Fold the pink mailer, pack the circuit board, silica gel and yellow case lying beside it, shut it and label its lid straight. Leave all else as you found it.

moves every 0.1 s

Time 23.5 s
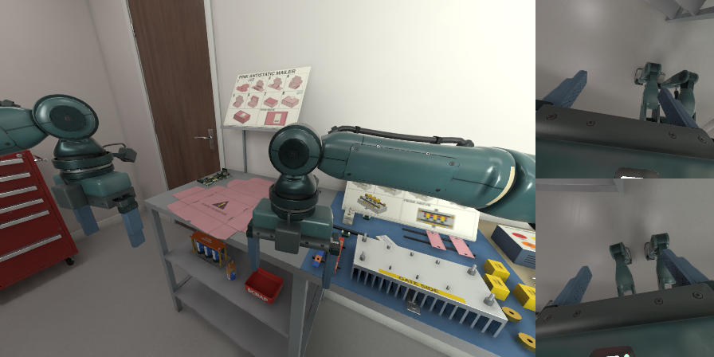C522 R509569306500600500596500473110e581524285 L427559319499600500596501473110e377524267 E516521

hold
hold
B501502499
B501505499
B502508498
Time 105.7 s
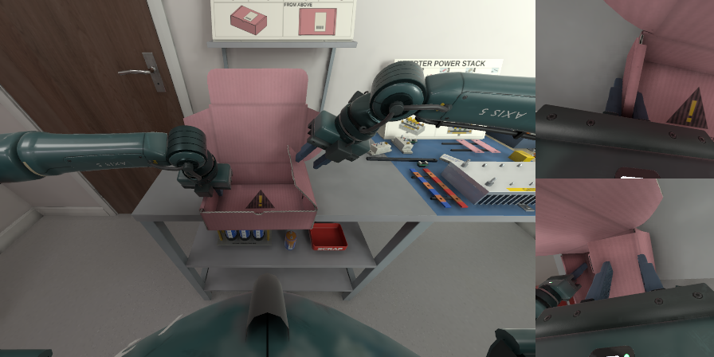C542 R523568336461584537591542502040e613522284 L465595336499592538600500501009e394537293 E500542

R495508501500500496515
R491516501500500492522
R491519501500500490500
R494518500500500490511
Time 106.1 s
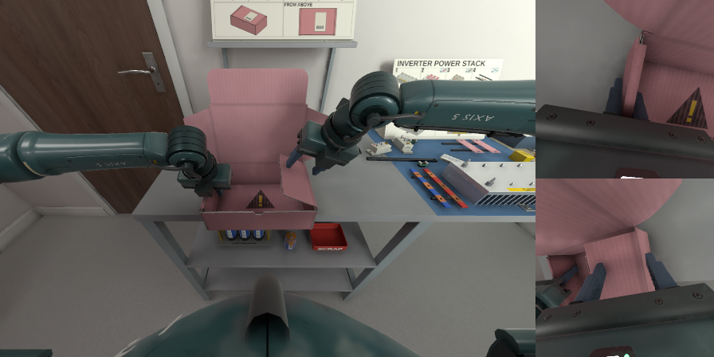C542 R521574336470588537595531502064e608521289 L465595336499592538600500501009e394537293 E500542

R496518500500500491500
R497518500500500491500
R499517501500500492500e487496509
R501516501500500493493e489497507
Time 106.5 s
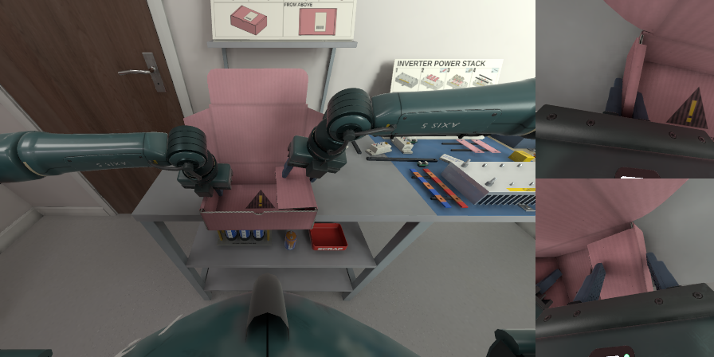C542 R520581336481591538598520502064e602520294 L465595336499592538600500501009e394537293 E500542

R502516501500500494500e489500507
R503516500500500494488
R504515500500500494500
R504513500499500494490
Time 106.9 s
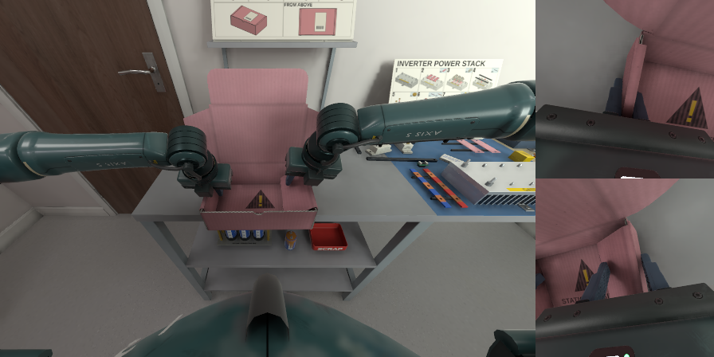C542 R521586336488592538599512502049e598520296 L465595336499592538600500501009e394537293 E500542

R505511501499500495492
R504510501500500496490
R506507502500501496470
R507503504500500496463
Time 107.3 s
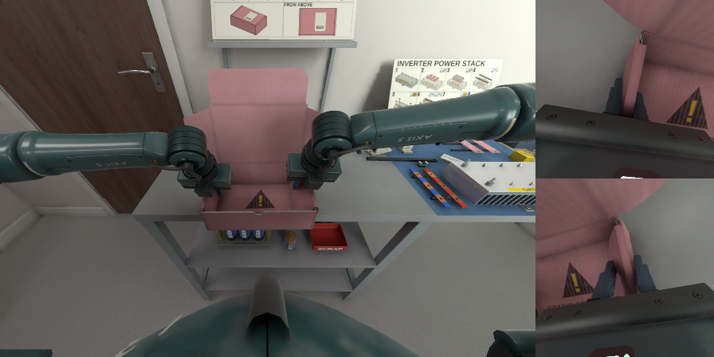C542 R524589336496592538600504501024e597520297 L465595336499592538600500501009e394537293 E500542

R506500504500500499500
R504500503500500502500
R504501503500500508500
R504501502500500513500
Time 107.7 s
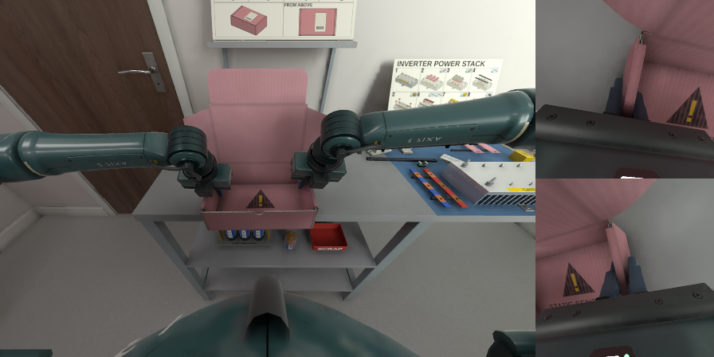C542 R525589337489592538599511502013e600521295 L465595336499592538600500501009e394537293 E500542

R503502502500500511500
R503502502500500505500
R502503502500500495500
R502504502500501489500
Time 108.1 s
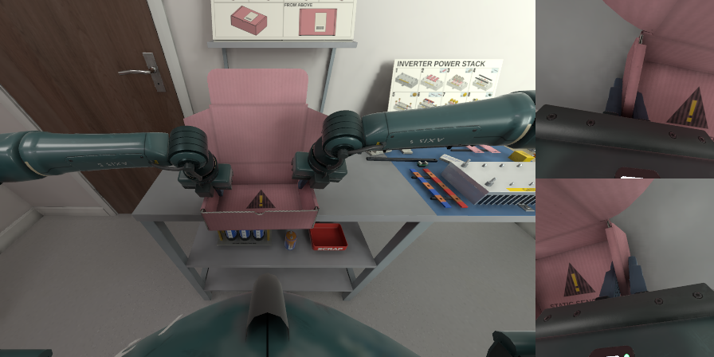C542 R525589337492592538600508502013e601522295 L465595336499592538600501501009e394537294 E500542

R501504502500501492500
R501503502
R501503502500500501500
hold
R500504502501500501497
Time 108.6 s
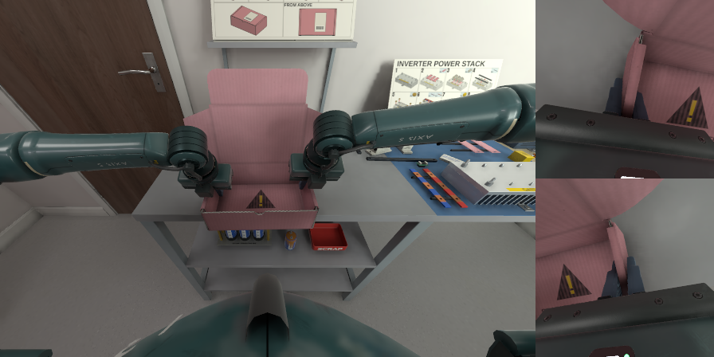C542 R526589337498592538600501502009e597520297 L465595336499592538600501501009e394537294 E500542

R501508505505501498500
R501514507508501496500
R501522507507500497508e492505506
R501529505
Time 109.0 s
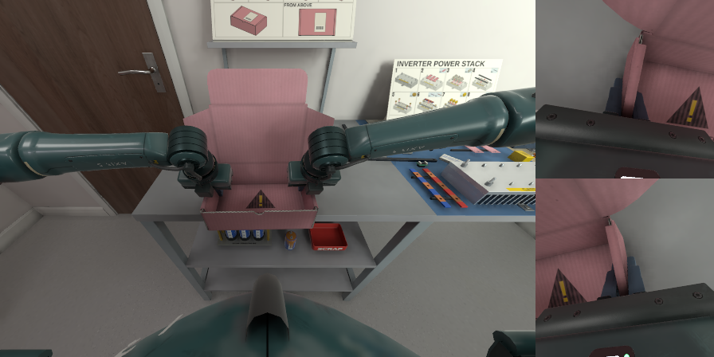C542 R526592339500589546600498503010e595521298 L465595336499592538600501501009e394537294 E500542

R501525502
R501526501
R501525502
hold
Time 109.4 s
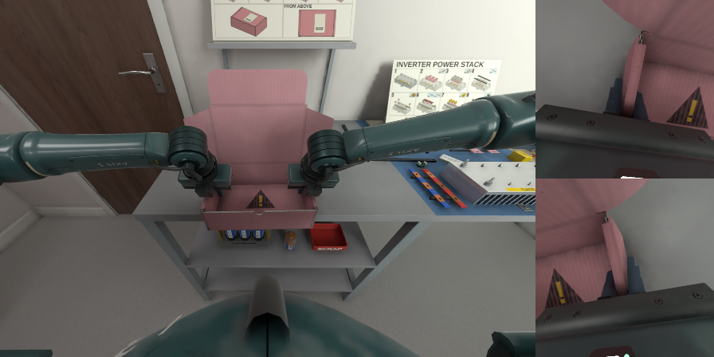C542 R526595339500590544600499503010e595522300 L465595337499592538600501501009e394537294 E500542

hold
R501523503503501498500
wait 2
R501516503
R501509503502501498490
R501507500498501497500
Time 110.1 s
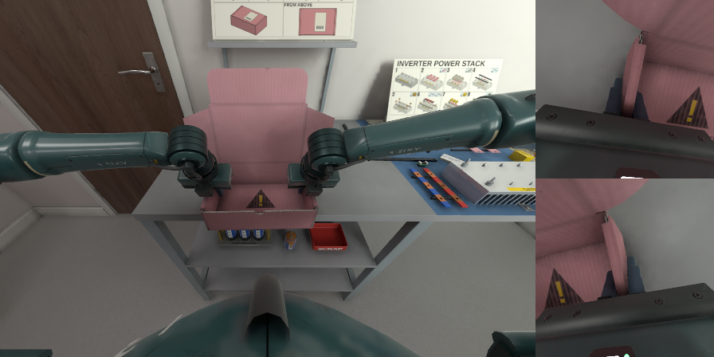C542 R526595338500590543600498503009e595521299 L465594336499592538600501501009e394537294 E500542

R500507498495501496500
R500507498494501496500
hold
R500506499497502497500
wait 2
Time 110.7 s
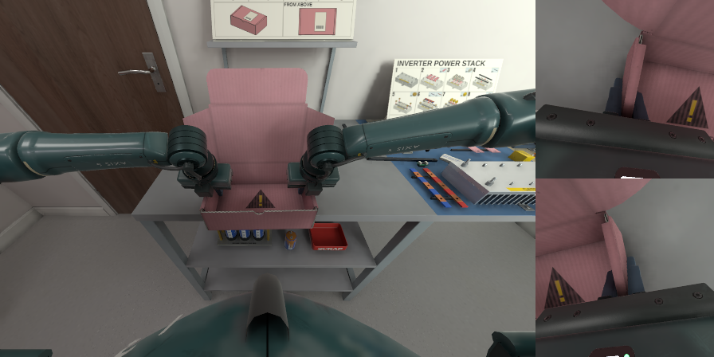C542 R526595338501592540600498503009e595522299 L465594336499592538600501501009e394537293 E500542

R501505500499501498500 L499505500499501503500
R501504502500500499500 L500503500500500501500
R501501502 L500500500
R500498504501500499500 L500497502
R500495514 L500494512500501501500
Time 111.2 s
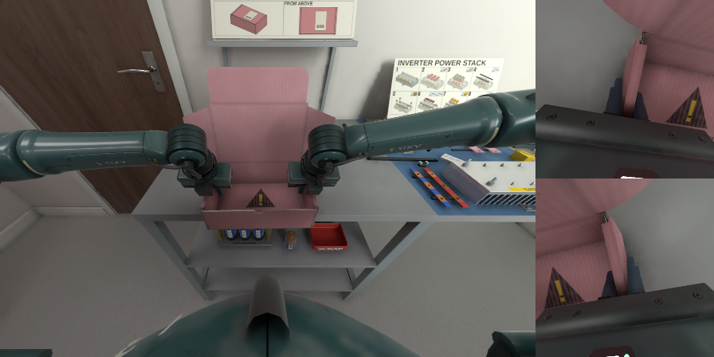C543 R526594338500592540600499503009e595521298 L465593337499592538600500502009e394537293 E500542

R501493525 L501493524
R507496535 L506496535
R514499541500501499500 L513499543500502502500
R521500546501502499500 L520500549500503502500
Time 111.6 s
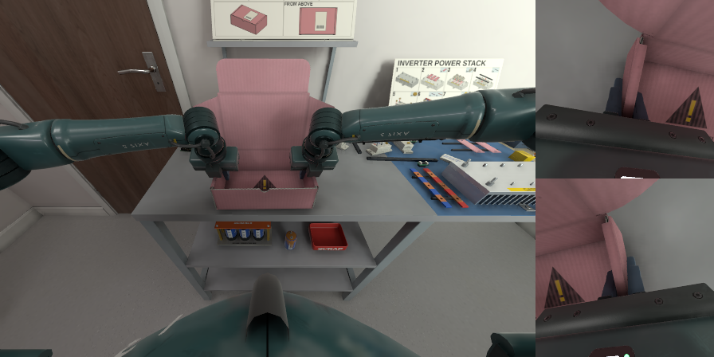C542 R529593354500592540600499503009e594523299 L469592353500593538600500501009e400537297 E500542

R525499548501502499500e497504503 L523500551
R522499542501502498500 L520500545
R518500535501502498500 L515500538501502501500
R510502526 L508502528501502502500
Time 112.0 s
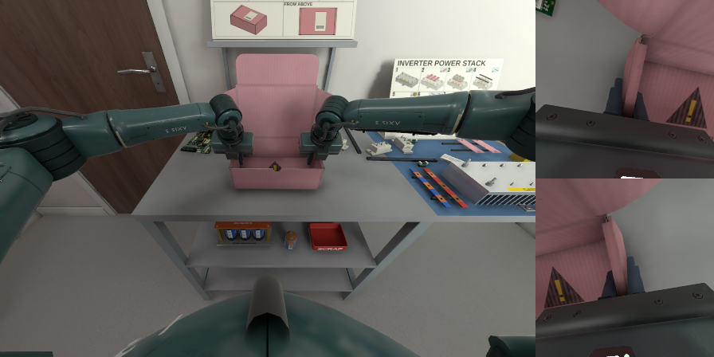C542 R536593369501592540600499501009e593525301 L476592369501593538600500499009e415538305 E500542

R505504520 L503504520
R502505513 L499505513
R501504508500501498525 L498505509500501502525
R501503504
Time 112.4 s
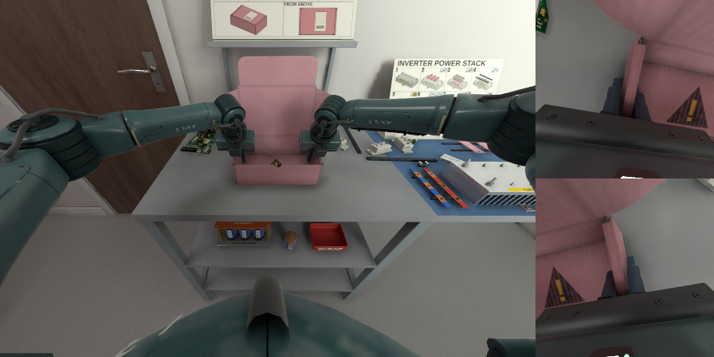C542 R538595376501592540600498500014e590528303 L477594376500593538600500499018e419539307 E500542

R500502501500501499500 L499501501500501501500
hold
hold
hold
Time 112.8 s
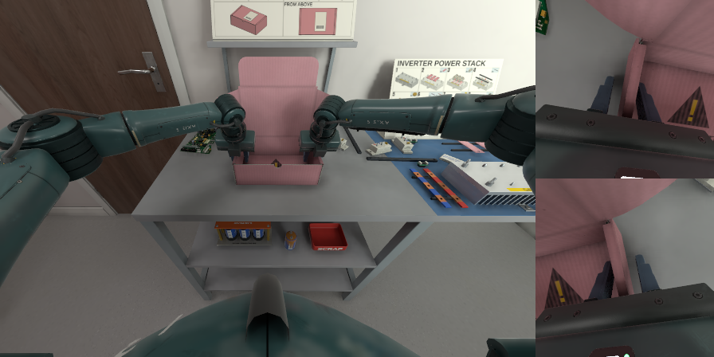C542 R538595376502592540600498500034e589528303 L477594376500593538600501498034e420539307 E500542

R500498498500500500503 L500497499500500500503
R499480491 L500480492
R499459483501500500503 L500460484500500500504
R498448478 L501449479
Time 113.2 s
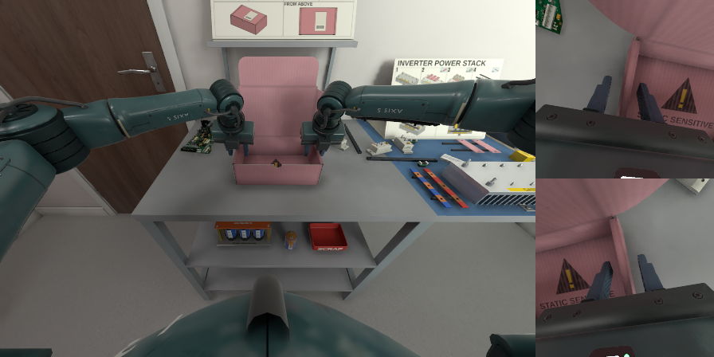C542 R537583371502591541600498500040e592523301 L477583371500592538600501498041e418535306 E500542

R498452478 L500452480
R499472487 L500471488
R500490495 L500490495
R500500500
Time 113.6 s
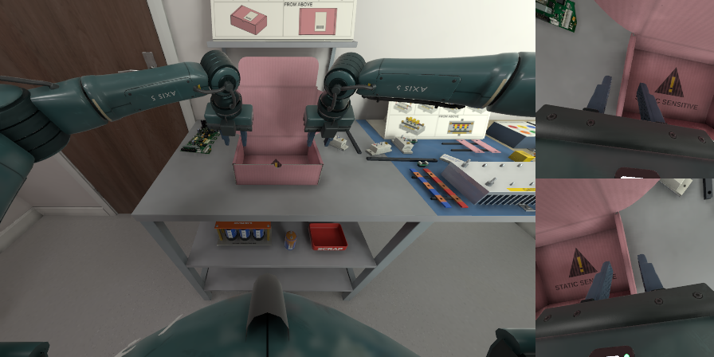C542 R537573366502591541600498500040e595517297 L477573367500593538600501498041e415528304 E500542

L500500501
hold
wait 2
R499500499
hold
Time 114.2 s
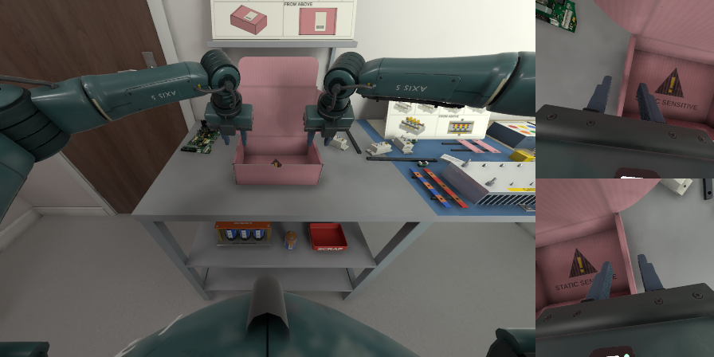C542 R537573366502591540600498500040e595517297 L477573367500593538600501498041e415528304 E500542

hold
hold
E493498
E471493
E439485
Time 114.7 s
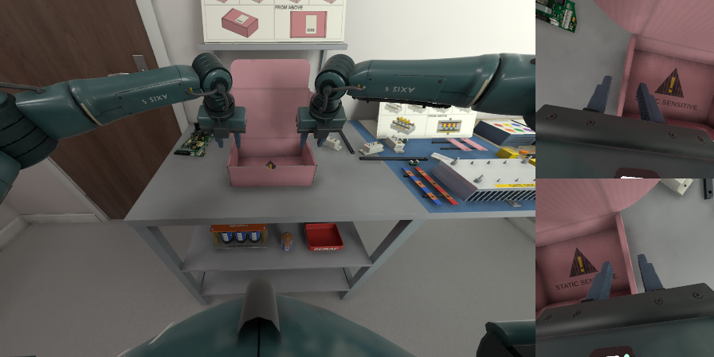C542 R528573368500591541600498506040e590517303 L468573365498593538600501504041e411529299 E496541

E405476
E377469
E361465
E359465
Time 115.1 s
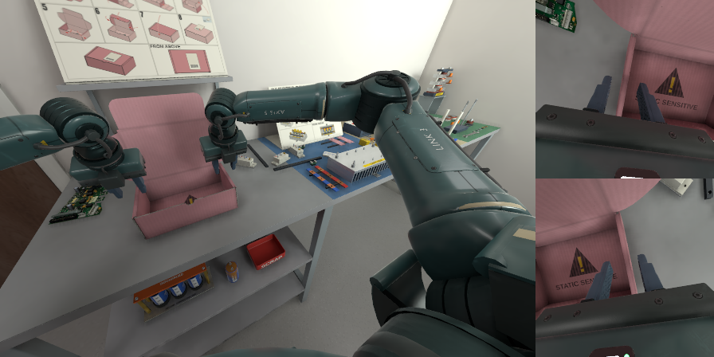C535 R467576366483591537588498547040e550520333 L414575338482593533589501545041e389531254 E472535

E372468
E398475
E433484
hold
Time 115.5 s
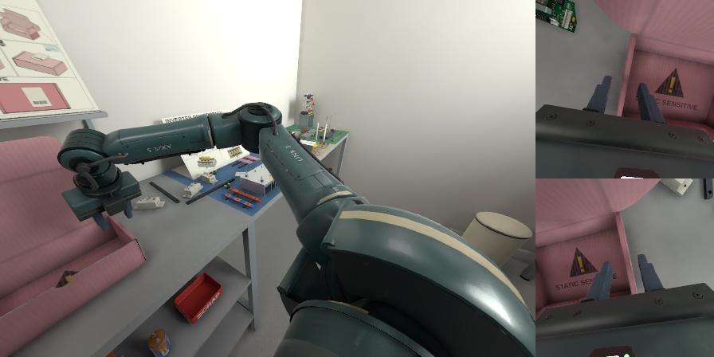C528 R405579332467591524554498584040e494523343 L371578282468593521556501583041e390534197 E443528

hold
hold
hold
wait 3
E510501
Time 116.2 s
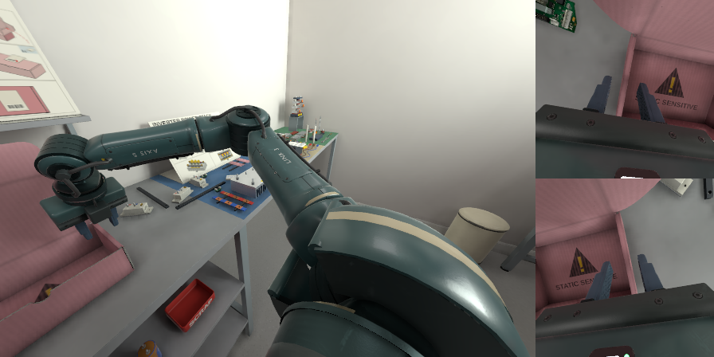C528 R402579329466591523552498585040e490523343 L369578279468593520554501584041e391534194 E441527

E532506
E563512
E596519
E624525
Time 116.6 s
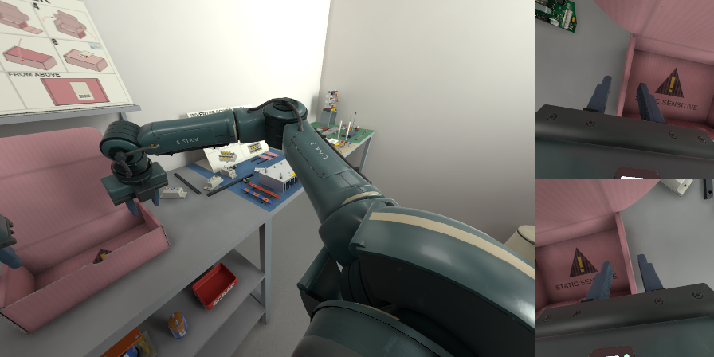C530 R426578348472591529569498572040e515522343 L383577305473593526571501571041e387533218 E453530

E643529
E652530
E650530
E638527
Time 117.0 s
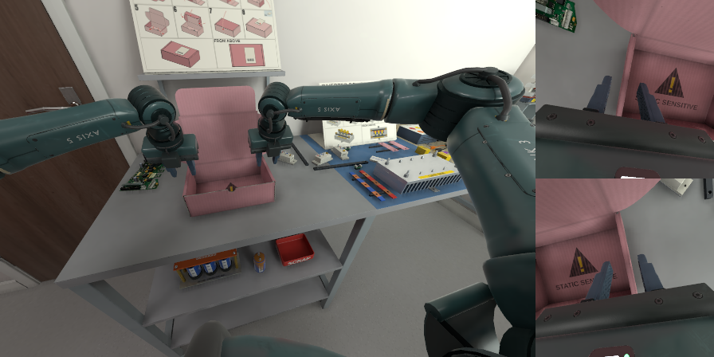C537 R511575370494591540598498519040e580519313 L451575359493593537599501516041e403530286 E489537

E616523
E584517
E549510
hold
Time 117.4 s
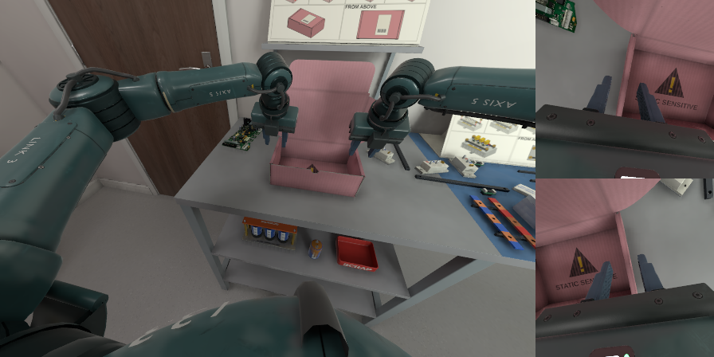C542 R568573354511591539597498477040e608517274 L509573369509593537597501475041e435528322 E513542

hold
hold
hold
hold
hold
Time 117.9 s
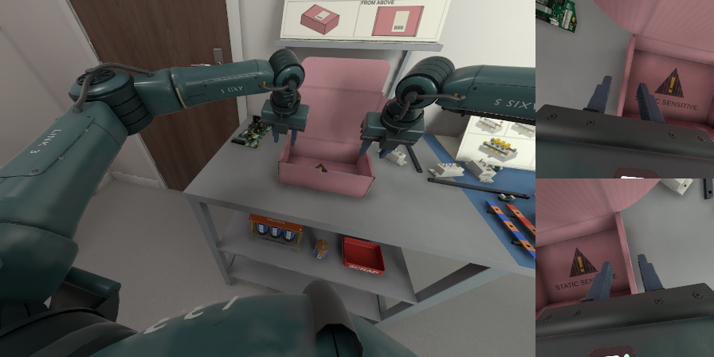C543 R571573352512591539597498474040e609517271 L513573368510593537596501472041e438528324 E515542

R509495478499500502500e515495481 L481496488498500498500
R517490457498500505500e529495463 L461492476497499497500
R520487447498500506500e535501453 L452489471496499497500
R520488447497499506500e532504451 L453491471496500497500
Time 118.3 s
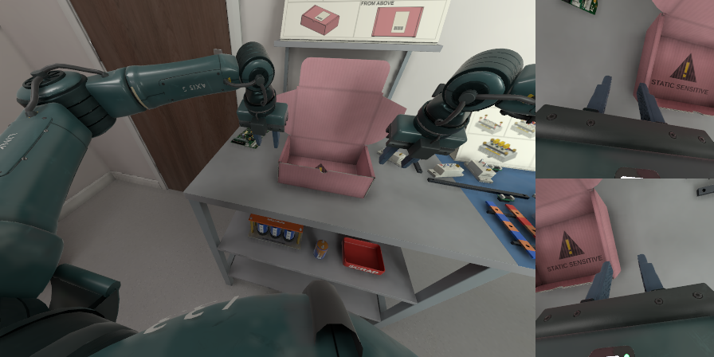C543 R578569335506593537597503474040e619516258 L498569359513593533596496473041e423528320 E515542

R521489447496499506500e528507449 L453491472495500497500
R520488446497499507500e525511447 L452490471495499497500
R521488445497500507500 L452490471495499497500
R521488446497500506500 L453491471495500497500
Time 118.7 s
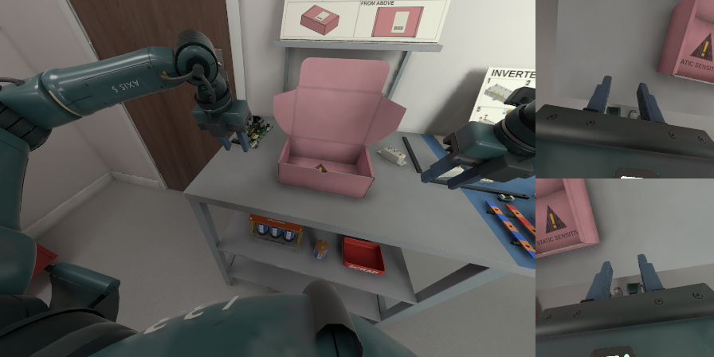C543 R587564312497594533596512475040e630521236 L478565347518594528596490474041e402530310 E515542

R520488446496499506500 L452491471495500497500
R518489450496499506500 L453490471495500497500
R512494468 L453490471495500497500
R505498488 L456491473496500497500
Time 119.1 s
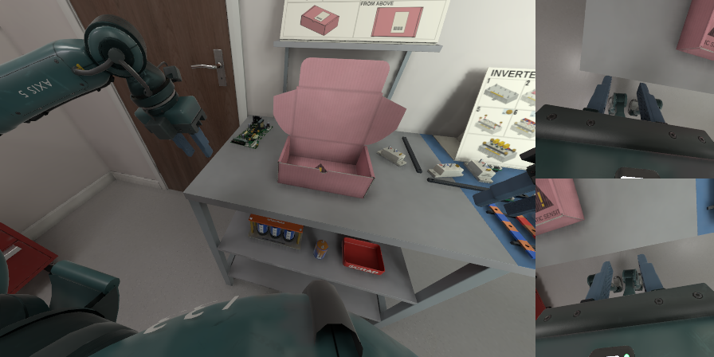C543 R593561296491595530595517476040e634530217 L458561335522595522595484475041e385533294 E515542

L471495484
L489498494498500500500
hold
hold
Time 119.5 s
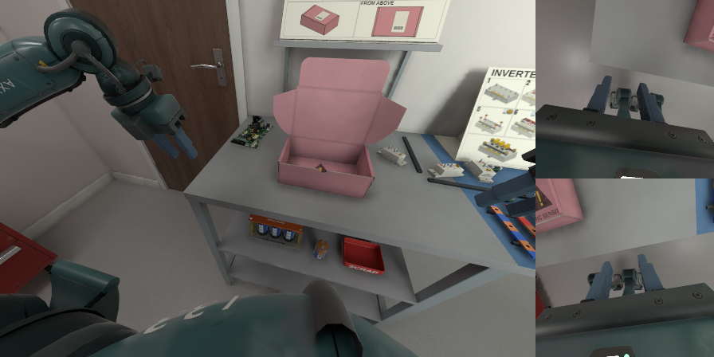C543 R593560296491595530595517475040e634530217 L453560332523595521595483475041e380535287 E515542

B500499499
B505496490
B513489473
B521481455
